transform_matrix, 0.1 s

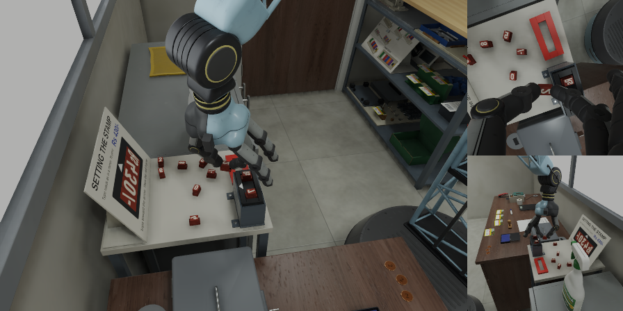R 747 -203 129, -16 -16 -97, -79 61 3, 13, tips 0 -19 176, 30 97 176, 0 18 178, -30 95 176. Camera 931 253 598, -30 -67 -68, -91 41 -1
matrix: -0.590 -0.790 -0.163 0.747 -0.775 0.612 -0.159 -0.203 0.225 0.033 -0.974 0.129; gripper: 0.013; thumb: 0.000 -0.019 0.176; index: 0.030 0.097 0.176; middle: 0.000 0.018 0.178; ring: -0.030 0.095 0.176

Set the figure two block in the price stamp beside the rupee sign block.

matrix: -0.461 -0.877 -0.136 0.731 -0.858 0.480 -0.183 -0.187 0.225 0.033 -0.974 0.128; gripper: 0.000; thumb: 0.000 -0.013 0.173; middle: 0.000 0.007 0.174; ring: -0.030 0.094 0.176
